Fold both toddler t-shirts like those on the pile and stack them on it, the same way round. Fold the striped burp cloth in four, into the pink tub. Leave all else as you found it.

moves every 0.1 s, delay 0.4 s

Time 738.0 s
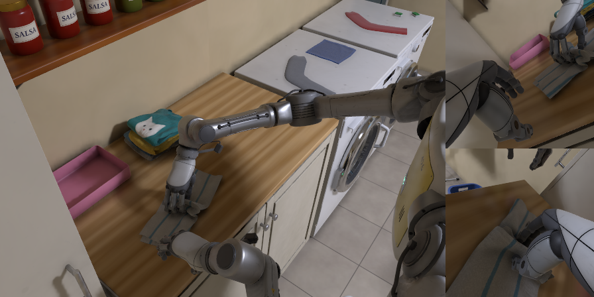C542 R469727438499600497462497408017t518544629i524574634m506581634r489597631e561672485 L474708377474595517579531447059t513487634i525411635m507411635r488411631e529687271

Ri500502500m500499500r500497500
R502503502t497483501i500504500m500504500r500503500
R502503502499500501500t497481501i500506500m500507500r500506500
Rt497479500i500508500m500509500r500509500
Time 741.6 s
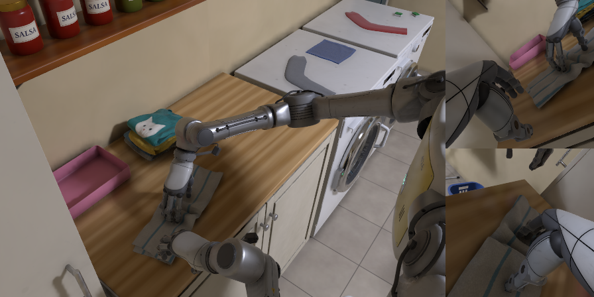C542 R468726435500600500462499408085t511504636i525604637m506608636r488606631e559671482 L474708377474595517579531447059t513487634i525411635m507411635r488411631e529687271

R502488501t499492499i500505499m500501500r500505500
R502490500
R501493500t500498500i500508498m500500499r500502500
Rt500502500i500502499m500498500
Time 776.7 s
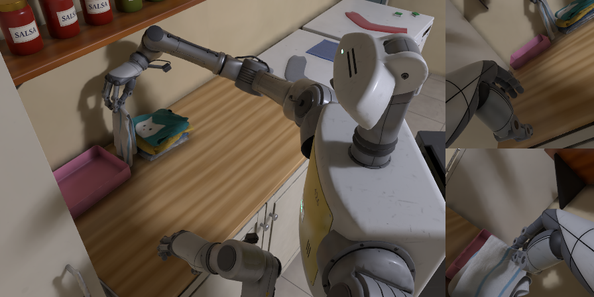C542 R414677494468589467446454430000t518548632i527560636m505559636r489552632e524659509 L474708377474595517580531448059t513487634i525411635m507411635r488411631e508713280

R501498497t504531483
Rt504531483
Rt504531483
Rt504531483
Rt504531483
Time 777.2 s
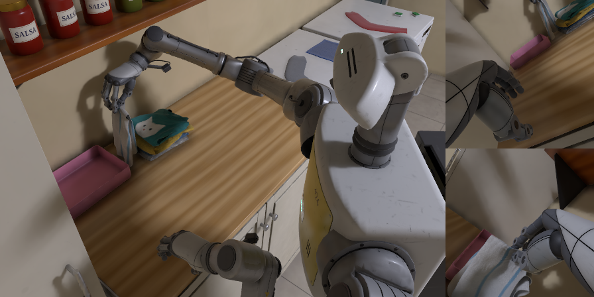C542 R414677493468589467446454430000t518548632i527560636m505559636r489552632e524659509 L474708377474595517580531448059t513487634i525411635m507411635r488411631e508713280

Rt504531483
Rt504531483
Rt504531483
Rt504531483
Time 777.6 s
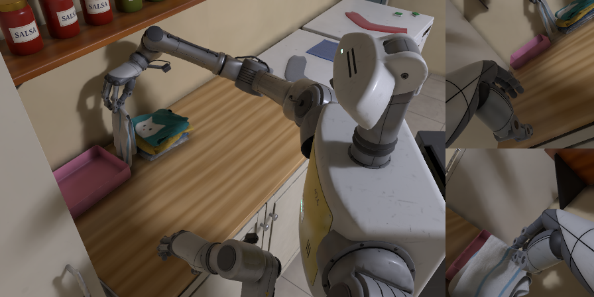C542 R413676493468589467445454430000t518548632i527560636m505559636r489552632e524659509 L474708377474595517580531448059t513487634i525411635m507411635r488411631e508713280

Rt504531483
Rt504531483
Rt504531483
Rt504531483
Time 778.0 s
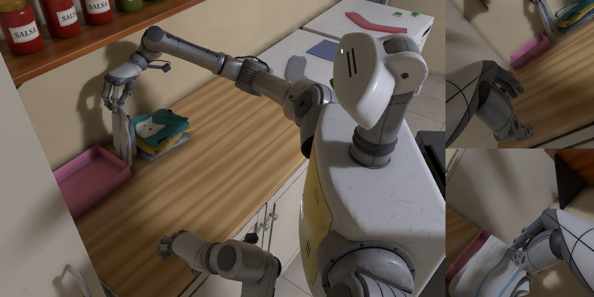C542 R413676493468589467446454430000t518548632i527560636m505559636r489552632e524659509 L474708377474595517580531448059t513487634i525411635m507411635r488411631e508713280

Rt504531483
Rt504531483
Rt504531483
Rt504531483
Rt504531483
R498499495t504531483
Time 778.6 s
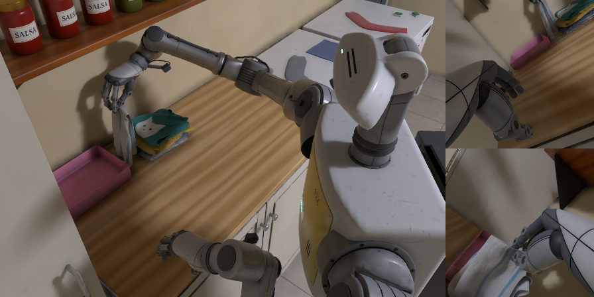C542 R413676493468589467446454430000t518548632i527560636m505559636r489552632e524659509 L474708377474595517580531448059t513487634i525411635m507411635r488411631e508713280

R494499491501500499500t504531483
R493500488t504531483
R493500488t504531483
R493500489501500500500t504531483
R493500490t504531483
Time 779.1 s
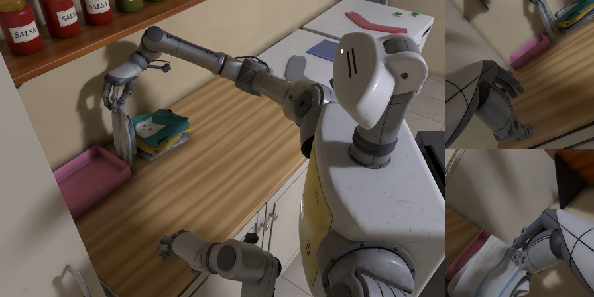C542 R413677493468589467445454430000t518548632i527560636m505559636r489552632e523659509 L474708377474595517580531448059t513487634i525411635m507411635r488411631e508713280

R493501489502500499500t504531483
R493501488t504531483
R493502489t504531483
R493503489501500500500t504531483
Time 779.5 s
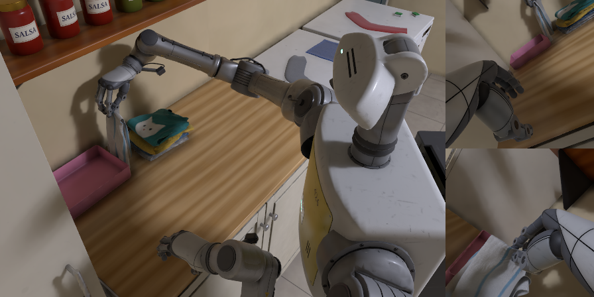C542 R409677488469590468445456429000t518548632i527560636m505559636r489552632e520660507 L474708377474595517580531448059t513487634i525411635m507411635r488411631e508713280

R493502489t504531483
R493502489501500499500t504531483
R494503489501500499500t504531483
R493503489t504531483
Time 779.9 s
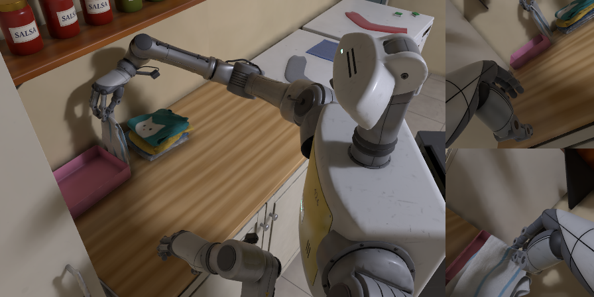C542 R406679484470591470445458428000t518548632i527560636m505559636r489552632e517660505 L474708377474595517580531448059t513487634i525411635m507411635r488411631e508713280

R493503489502501500500t504531483
R493504489502501499500t504531483
R493505489t504531483
R493506489501500499500t504531483
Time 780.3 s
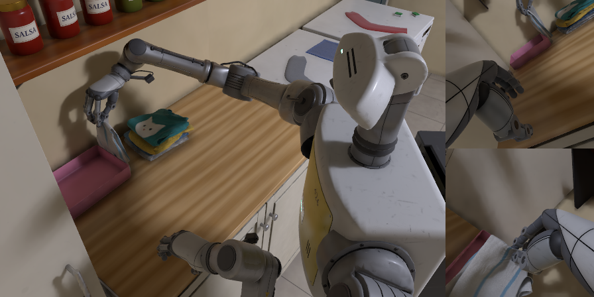C542 R403680480471591471444460427000t518548632i527560636m505559636r489552632e513661503 L474708377474595517580531448059t513487634i525411635m507411635r488411631e508713280

R493506489t504531483
R493506489502500499500t504531483e490500494
R493507489t504531483e490500494
R493506489501500500500t504531483e489502493
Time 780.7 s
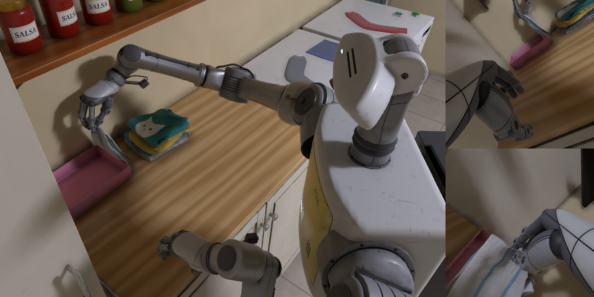C542 R399683476472592473443462427000t518548632i527560636m505559636r489552632e510662501 L474708377474595517580531448059t513487634i525411635m507411635r488411631e508713280

R493507489501500499500t504531483e489502492
R494507490502500499500t504531483
R494507490t504531483
R494507490501500500500t504531483
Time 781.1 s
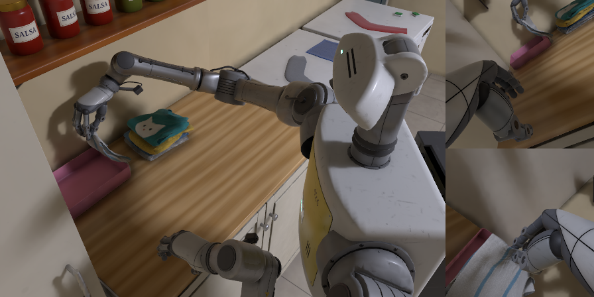C542 R395686471474593475443464426000t518548632i527560636m505559636r489552632e506662499 L474708377474595517580531448059t513487634i525411635m507411635r488411631e508713280

R494506491t504531483
R495507490501501499500t504531483
R495507490t504531483
R495507491501500500500t504531483
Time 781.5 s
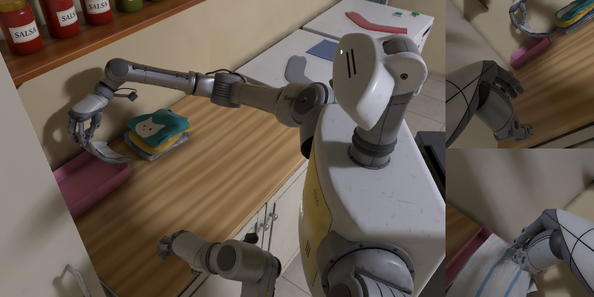C542 R392690467475594476443466425000t518548632i527560636m505559636r489552632e503663496 L474708377474595517580531448059t513487634i525411635m507411635r488411631e508713280

R495507491502500500500t504531483
R495508491t504531483
R495508491501500499500t504531483
R495508491t504531483
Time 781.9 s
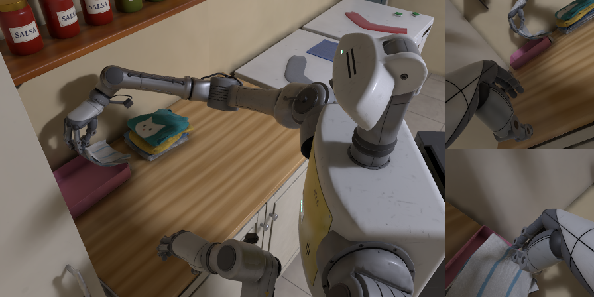C542 R389694464476594477442467426000t518548632i527560636m505559636r489552632e500665493 L474708377474595517580531448059t513487634i525411635m507411635r488411631e508713280

R495508492501500500500t504531483
R496508492501500500500t504531483
R498504495t504531483
R500500497501500500500t504531483
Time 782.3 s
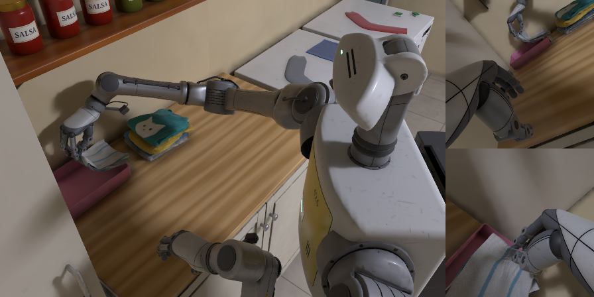C542 R387698460477595479442469425000t518548632i527560636m505559636r489552632e497666491 L474708377474595517580531448059t513487634i525411635m507411635r488411631e508713280

Rt504531483
Rt504531483
Rt504531483
Rt504531483
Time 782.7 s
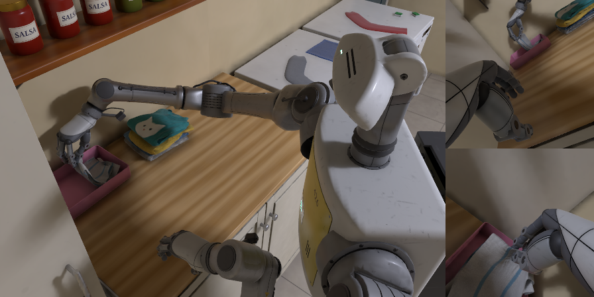C542 R385702458478595480442470424000t518548632i527560636m505559636r489552632e495667488 L474708377474595517580531448059t513487634i525411635m507411635r488411631e508713280

Rt504531483
Rt504531483
R500500498t504531483
R498504495501500499500t504531483
R496507492502500498500t504531483
R495508491t504531483
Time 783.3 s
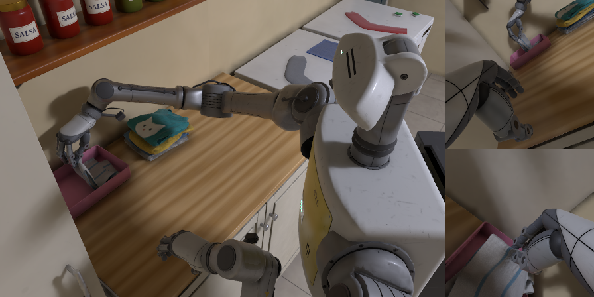C542 R385701458478595480442471424000t518548632i527560636m505559636r489552632e495667488 L474708377474595517580531448059t513487634i525411635m507411635r488411631e508713280

R495507491502500499500t504531483
R496507491502500499500t504531483
R496507491502500499500t504531483
R496508492502501499500t504531483
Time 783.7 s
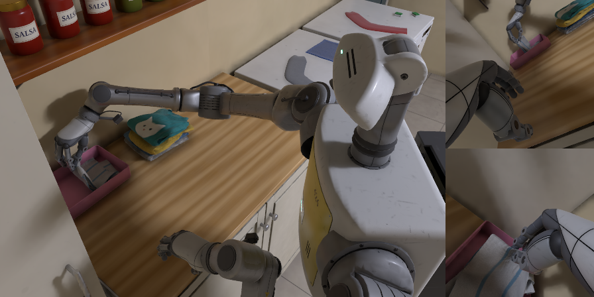C542 R383704456479596482441473424000t518548632i527560636m505559636r489552632e493667486 L474708377474595517580531448059t513487634i525411635m507411635r488411631e508713280

R496507492502501499500t504531483
R496506492502500498500t504531483
R496506493502500498500t504531483
R496507493502500499500t504531483
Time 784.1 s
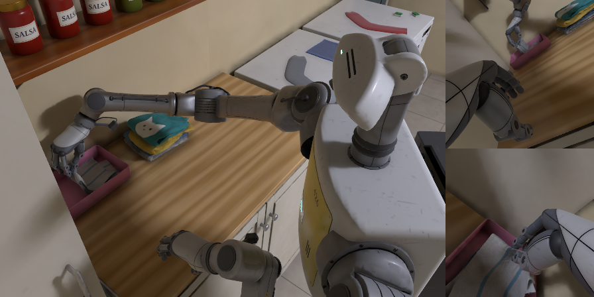C542 R381708453481597484441476423000t518548632i527560636m505559636r489552632e490668483 L474708377474595517580531448059t513487634i525411635m507411635r488411631e508713280

R497507493502500499500t504531483
R497506494502500499500t504531483
R497506493502500498500t504531483
R497506493502500498500t504531483
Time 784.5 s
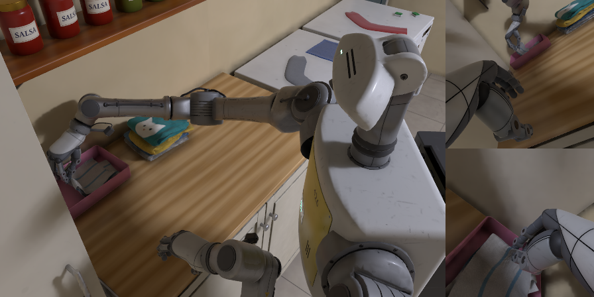C542 R379712450484598487440479423000t518548632i527560636m505559636r489552632e487668479 L474708377474595517580531448059t513487634i525411635m507411635r488411631e508713280

R497506493502500499500t504531483
R497505494502500499500t504531483
R497505494502500498500t504531483
R497506494502500498500t504531483
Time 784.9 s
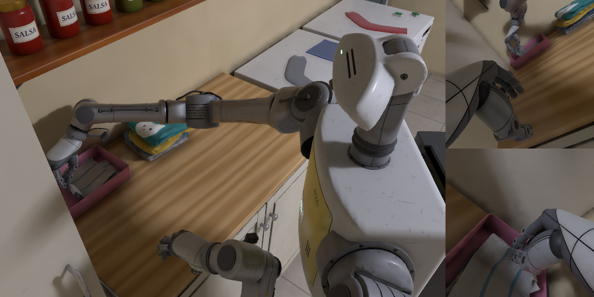C542 R377715447486598489440483422000t518548632i527560636m505559636r489552632e484668476 L474708377474595517580531448059t513487634i525411635m507411635r488411631e508713280

R497506494502500499500t504531483
R497505494502500499500t504531483
R498504495t504531483
R500501497501500499500t504531483
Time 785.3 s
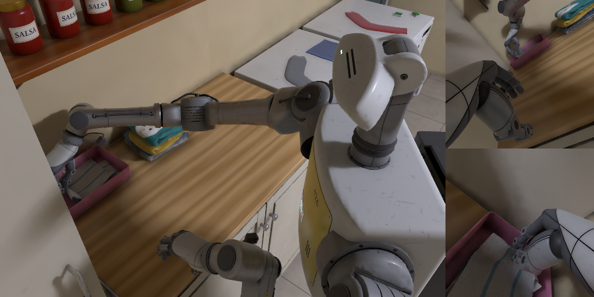C542 R375718445489599492439487422000t518548632i527560636m505559636r489552632e481667472 L474708377474595517580531448059t513487634i525411635m507411635r488411631e508713280

Rt504531483
Rt504531483
Rt504531483
Rt503529485i494477489
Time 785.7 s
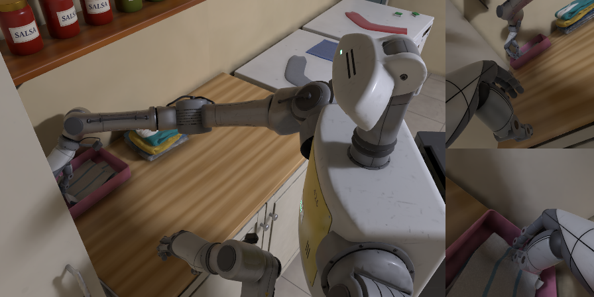C542 R374721444490599494439489421000t518548632i527560636m505559636r489552632e479666468 L474708377474595517580531448059t513487634i525411635m507411635r488411631e508713280

R501499499501500499500t501518492i495484493m501492496r500503500
R501499499502500498500t499501500i498495498m501499499r500508500
R502498499503500498500t498490502i500502499m501505500r500508500
R502497499503500498500t498491503i499500499m501502500r500506500
R502497500503500498500t498488502i499503499m501505500r500507500
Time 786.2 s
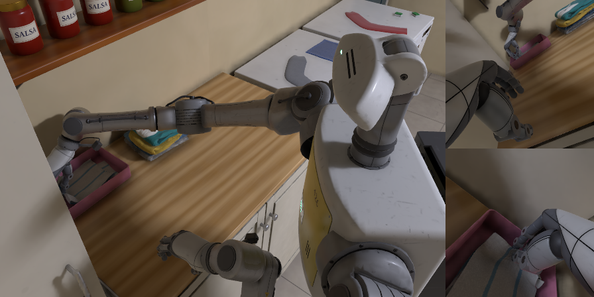C542 R374721444491599494439490421000t518548632i525561637m505559636r489552632e478666467 L474708377474595517580531448059t513487634i525411635m507411635r488411631e508713280

R502498500503500498500t499496501i500502500m501502500r500504500
R502497500503500498500t499496500i500505500m500505500r500506500
R502496500503500498500t500500499i500501500m500501500r500501500
R503496500t500497500i500504500m500504500r500504500
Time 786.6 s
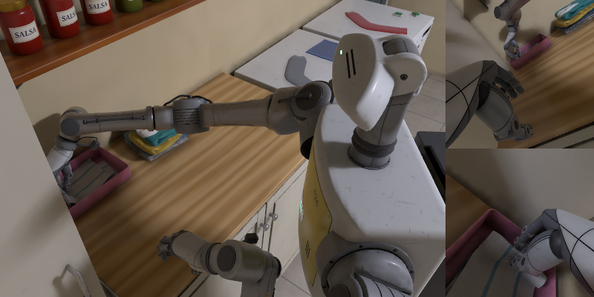C542 R374721444494600498439495421006t517539634i525562636m506562636r489561631e477665466 L474708377474595517580531448059t513487634i525411635m507411635r488411631e508713280

R503496500t500499500i500501500m500501500r500501500
R503495500t499496500i500504500m500504500r500504500
R502494500t500498500i500502500m500501500r500502500
R502493500499500501500t499496500i500505500m500504500r500505500
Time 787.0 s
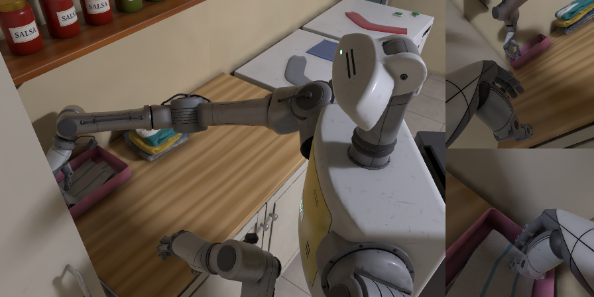C542 R374720445497600502439500421014t516535634i525565635m507566636r489566631e476663465 L474708377474595517580531448059t513487634i525411635m507411635r488411631e508713280

R503491500t500499500i500501500m500501500r500501500
R503489501499500501500t499496500i500504500m500504500r500504500
R502488501498500501500t500499500i500501500m500501500r500501500
R502487500498500501500t499496500i500504500m500504500r500504500
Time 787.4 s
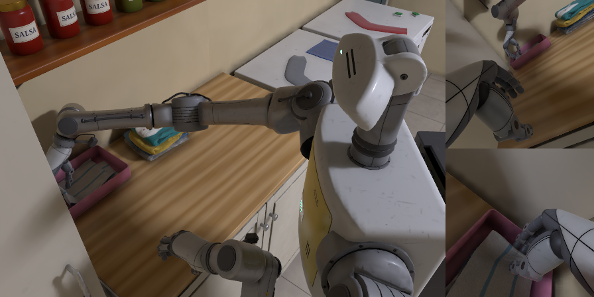C542 R374718445497600502439500421021t515532634i525569635m507569636r489570631e476663466 L474708377474595517580531448059t513487634i525411635m507411635r488411631e508713280

R503487500499500501500t500499500i500501500m500501500r500501500
R503487501499500501500t499496500i500504500m500504500r500504500
R504487502498500501500t499495500i500505500m500505500r500504500
R504488502498501502500i500504500r500504500
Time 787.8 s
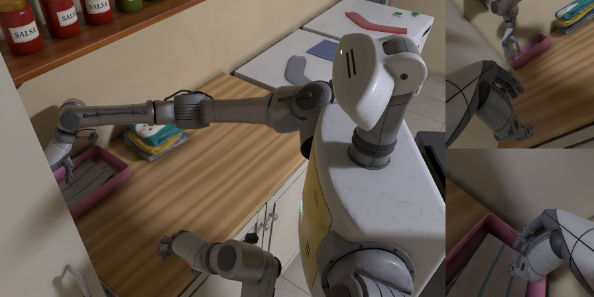C542 R375714445496600500439497421027t515529634i525572635m507572636r489573631e477662469 L474708377474595517580531448059t513487634i525411635m507411635r488411631e508713280

R504488502e504496507
R505488503499501501500
R506487503499501502500
R507488503498501502500
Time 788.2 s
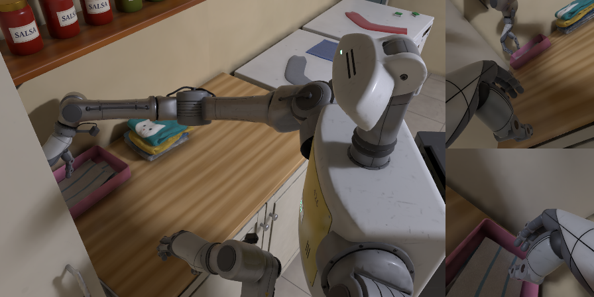C542 R376709446494600498439494421037t514524635i525578635m507577636r489578631e479662472 L474708377474595517580531448059t513487634i525411635m507411635r488411631e508713280

R508487505
R509487506499501501500
R509487506498501502500
R509487506
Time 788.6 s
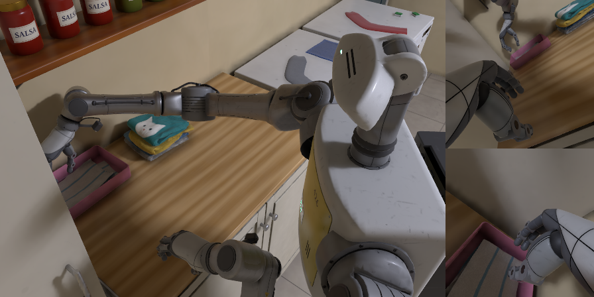C542 R377704448491600496438492422039t514523634i525578635m507579636r489579631e482661476 L474708377474595517580531448059t513487634i525411635m507411635r488411631e508713280

R510487507499501501500
R511487507499501501500
R511487508498501502500
R512487509
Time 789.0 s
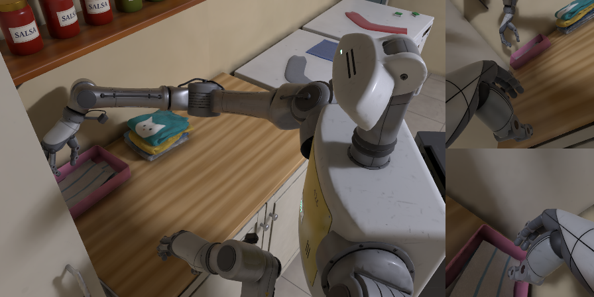C542 R380699451489599494437488423039t514523634i525578635m507579636r489579631e486661481 L474708377474595517580531448059t513487634i525411635m507411635r488411631e508713280

R513487509499501501500
R513486508498501501500
R511489507
R506493504499500501500
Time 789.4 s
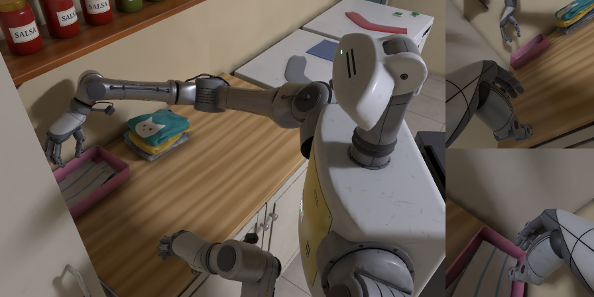C542 R384694454486599492436485424039t514523634i525578635m507579636r489579631e490661487 L474708377474595517580531448059t513487634i525411635m507411635r488411631e508713280

R502497500
hold
hold
R511498499500502500500t500499500i500501500m500501500r500501500 Lt500502500i500499500m500498500r500499500
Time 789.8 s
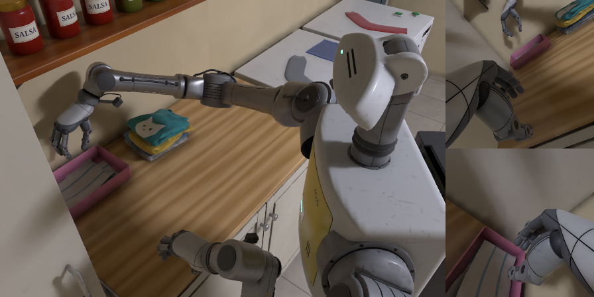C542 R389689458485598490436483425039t514523634i525578635m507579636r489579631e495660492 L474708377474595517580531448059t513487634i525411635m507411635r488411631e508713280

R520497498500503499500m499500500r500500499 Lm500499500
R524497498500503499500t499496500i500504500m500503500r500503500 Lt499503500i500497500m500497500r500497500
R523497498500504500500t500499500i500501500m500501500r500501500 Lt500501500i500499500m500499500r500499500
R522498498500504500500t500497500i500503500m500503500r500504500 Lt500503500i500497500m500497500r500497500
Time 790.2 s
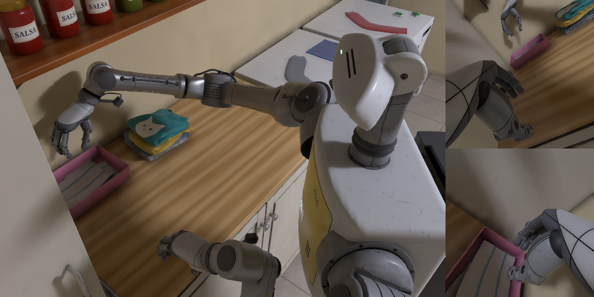C542 R389689458485598490436482426039t514523634i525578635m507579636r489579631e496660492 L474708377474595517580531448059t513487634i525411635m507411635r488411631e508713280

R522498498500503499500t500500499i500501500m500501500r500501500 Lt500501500i500499500m500499500r500499500
R522498497500503499500t499496500i500504500m500504500r500504500 Lt499503500i500497500m500497500r500496500
R523497498500504499500t500499500i500501500m500501500r500501500 Lt500501500i500499500m500499500r500499500
R523497498499504499500t499496500i500503500m500503500r500503500e519497511 Lt499504500i500496500m500496500r500496500
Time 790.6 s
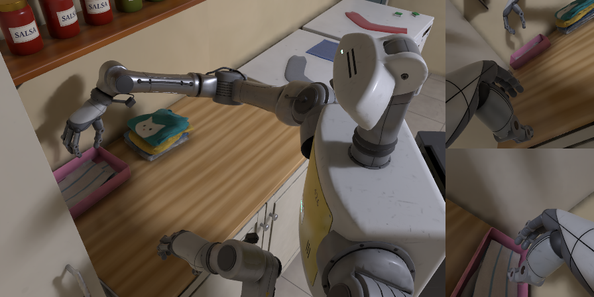C542 R399689458484598491431483430044t514521634i525581636m507581636r489581631e504662498 L475708377474595517580531448064t512489634i525409635m507409635r488409631e508713280

R522497498499503499500t500499500i500501500m500501500r500501500 Lt500501500i500499500m500499500r500499500
R522498498500503499500t499496500i500504500m500504500r500504500 Lt499504500i500496500m500496500r500496500
R522498498500503500500t500499500i500501500m500501500r500501500 Lt500501500i500499500m500499500r500499500
R523497498500504500500t499496500i500503500m500504500r500504500 Lt499504500i500496500m500496500r500497500
